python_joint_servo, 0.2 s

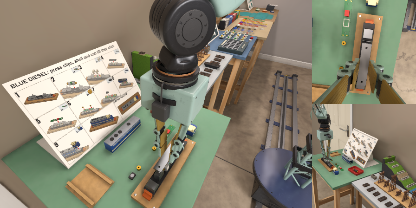R joints 40 58 75 0 47 -40, 755 -609 100, 0 0 -100, 0 100 0, 23. Torso joints 248. Camera 1024 -483 505, -66 -42 -62, -54 84 1
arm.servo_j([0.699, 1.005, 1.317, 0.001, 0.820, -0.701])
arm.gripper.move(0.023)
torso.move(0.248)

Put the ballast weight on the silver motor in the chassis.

arm.servo_j([0.700, 1.017, 1.316, 0.003, 0.809, -0.701])
arm.gripper.move(0.016)
